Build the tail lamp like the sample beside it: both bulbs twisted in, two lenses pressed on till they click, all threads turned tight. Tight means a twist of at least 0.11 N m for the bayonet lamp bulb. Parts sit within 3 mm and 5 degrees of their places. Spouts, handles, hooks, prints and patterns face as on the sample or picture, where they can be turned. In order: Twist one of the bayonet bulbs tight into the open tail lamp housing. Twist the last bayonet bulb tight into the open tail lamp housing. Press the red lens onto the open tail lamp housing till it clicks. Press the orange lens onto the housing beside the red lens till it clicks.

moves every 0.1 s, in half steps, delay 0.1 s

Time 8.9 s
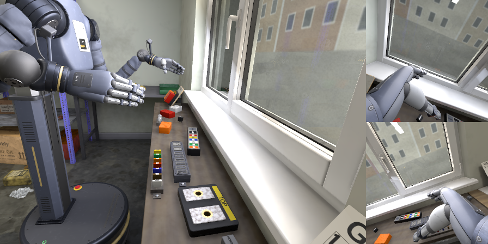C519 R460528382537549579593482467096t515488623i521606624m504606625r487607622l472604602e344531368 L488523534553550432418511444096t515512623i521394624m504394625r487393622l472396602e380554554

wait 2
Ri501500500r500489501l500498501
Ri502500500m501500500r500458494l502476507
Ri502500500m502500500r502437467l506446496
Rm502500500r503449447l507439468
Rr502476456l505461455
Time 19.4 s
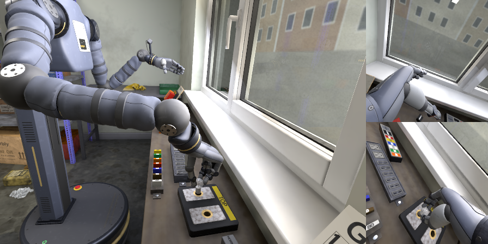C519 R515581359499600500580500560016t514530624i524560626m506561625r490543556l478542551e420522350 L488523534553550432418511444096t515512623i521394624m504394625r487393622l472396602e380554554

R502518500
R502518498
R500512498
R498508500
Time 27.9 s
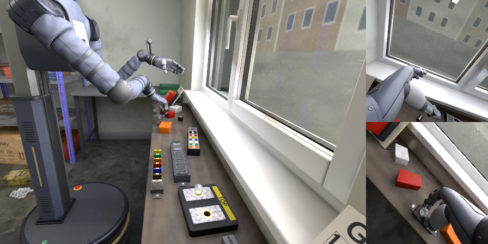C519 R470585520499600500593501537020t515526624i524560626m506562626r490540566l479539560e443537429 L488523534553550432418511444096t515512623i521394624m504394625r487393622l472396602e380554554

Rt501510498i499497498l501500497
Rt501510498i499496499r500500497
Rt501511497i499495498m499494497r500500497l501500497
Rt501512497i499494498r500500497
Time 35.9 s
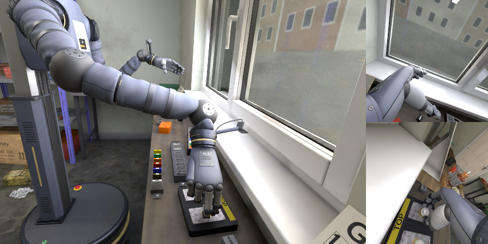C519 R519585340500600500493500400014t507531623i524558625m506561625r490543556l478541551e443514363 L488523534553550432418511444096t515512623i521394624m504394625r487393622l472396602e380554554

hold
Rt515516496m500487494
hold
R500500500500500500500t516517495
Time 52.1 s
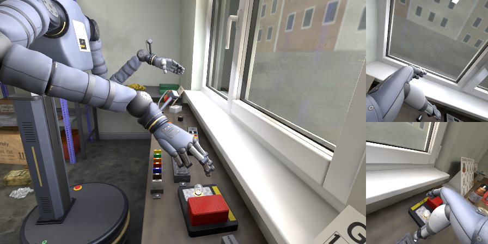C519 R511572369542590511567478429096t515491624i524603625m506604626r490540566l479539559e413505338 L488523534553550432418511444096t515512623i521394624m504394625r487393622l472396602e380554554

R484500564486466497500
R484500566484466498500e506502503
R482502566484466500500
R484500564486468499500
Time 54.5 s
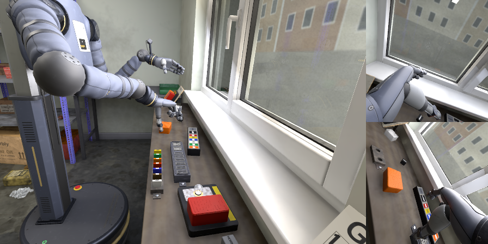C519 R489572453535594501561476576096t515491624i524603625m506604626r490540566l479539559e439514358 L488523534553550432418511444096t515512623i521394624m504394625r487393622l472396602e380554554

R482500566486466499500
R482500566486466499500e551484547
R482500564484468500500e551480553
R482500564484468498500e550480557
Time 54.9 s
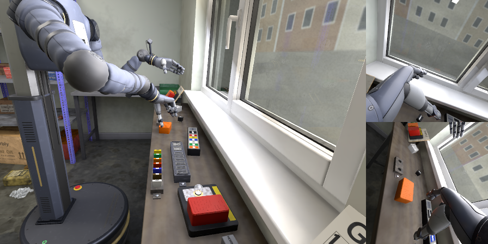C519 R485573467536593499539486591096t515491624i524603625m506604626r490540566l479539559e450511369 L488523534553550432418511444096t515512623i521394624m504394625r487393622l472396602e380554554

R482502564484466500500
R484508564486466499500
R485522556488472499500
R486538546490478499500
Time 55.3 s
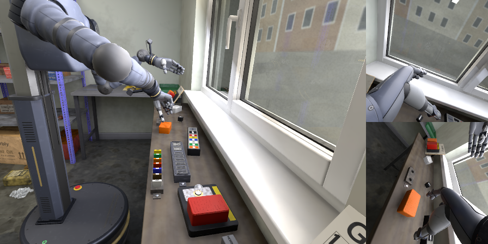C519 R482574481537593497516496599096t515491624i524603625m506604626r490540566l479539559e459508382 L488523534553550432418511444096t515512623i521394624m504394625r487393622l472396602e380554554

R493540527494486501500
R497532508
R500518500
R500506498
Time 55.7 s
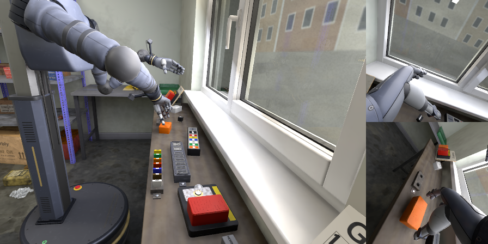C519 R480582485537593497507501600096t515491624i524603625m506604626r490540566l479539559e459510387 L488523534553550432418511444096t515512623i521394624m504394625r487393622l472396602e380554554

hold
hold
R500508500
R500516500
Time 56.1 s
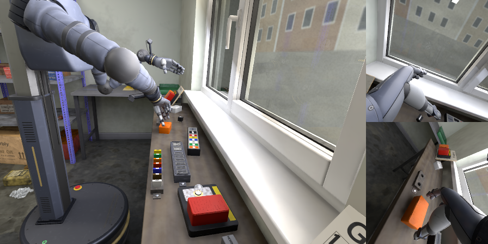C519 R481582485537593497507500600096t515491624i524603625m506604626r490540566l479539559e459511387 L488523534553550432418511444096t515512623i521394624m504394625r487393622l472396602e380554554

R500524502
R500526502t500507501i500494501m500497500
R500522500t500508501i500493501m500496500
R500514500
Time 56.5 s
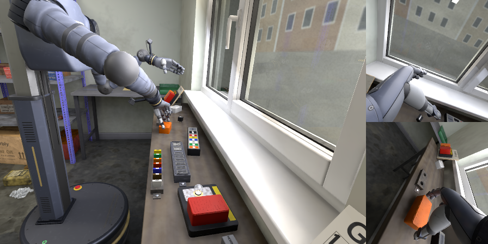C519 R481587485537593497507500600092t515494624i524600625m506602626r490540566l479539559e458514388 L488523534553550432418511444096t515512623i521394624m504394625r487393622l472396602e380554554

Rt500504500i500496500m500496500
Rt500499500i500501500m500496500
Rm500496500
Rm500496500
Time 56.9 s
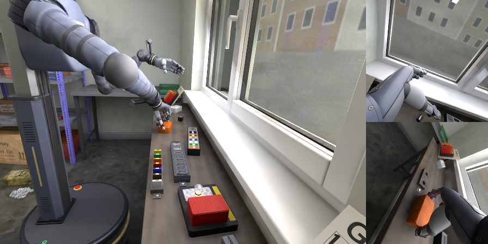C519 R481588486537593497507500600087t515496624i524598626m506597626r490540566l479539559e458514388 L488523534553550432418511444096t515512623i521394624m504394625r487393622l472396602e380554554

Rm500495500
Rt500509501i499497501m500497500
Rt501527501i499488501m500490499r500501498l500500498
Rt502543497i499480501m500482498r500500497l501500497
Rt503546495i499479501m500478497r500500497
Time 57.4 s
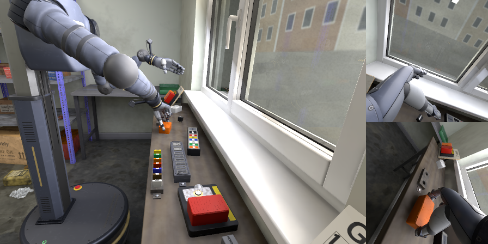C519 R481588485537593497507500600082t515499625i524596626m506595625r490540565l478539559e458514388 L488523534553550432418511444096t515512623i521394624m504394625r487393622l472396602e380554554

R500500500t503546494i499478501m500476497r500500497l501501497
R500498500r500500497
R500484500r500500497l500500498
R500466498t502544494r500500497l500500498
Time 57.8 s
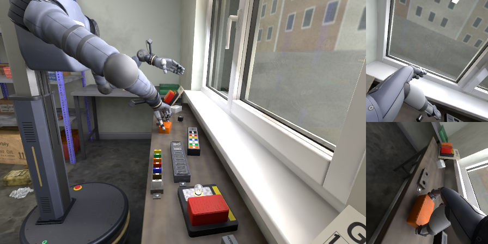C519 R481588485537593497507500600080t515500625i524596626m507595625r490540561l479540555e458514388 L488523534553550432418511444096t515512623i521394624m504394625r487393622l472396602e380554554

R502450496e511468489
R503444490500504498500r500501497l500501498e511466485
R507446469500510500500e503468470
R515454446500516500500e491474451
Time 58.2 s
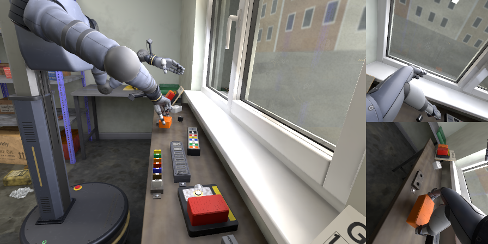C519 R481578484538593496509500600080t515500625i524596626m507595625r490541558l479540553e460507384 L488523534553550432418511444096t515512623i521394624m504394625r487393622l472396602e380554554

R523472423500522500500r499501499l500501499e478482436
R525490407500528500500e467490429
R528498399500530500500e461492429
R528498401500530500500r500501499l500500499e459488432
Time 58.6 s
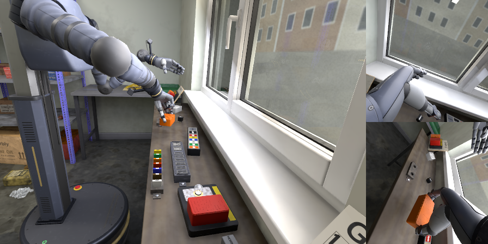C519 R486572466536593490527500596080t515500625i524596626m507595625r490541557l478542552e453504369 L488523534553550432418511444096t515512623i521394624m504394625r487393622l472396602e380554554

R528498401500530500500e460486438
R528498401500530500500
R528498399498530500500
R528498399498530500500
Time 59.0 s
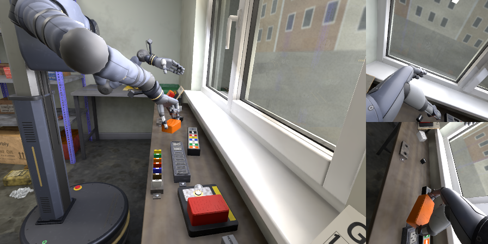C519 R492572444533593482547500588080t515500625i524596626m507595625r490542556l478542551e444501356 L488523534553550432418511444096t515512623i521394624m504394625r487393622l472396602e381554554

R528500401500530500500
R528498401500530500500
R528498401498530500500e464478465
R528498401498530500500e469472469
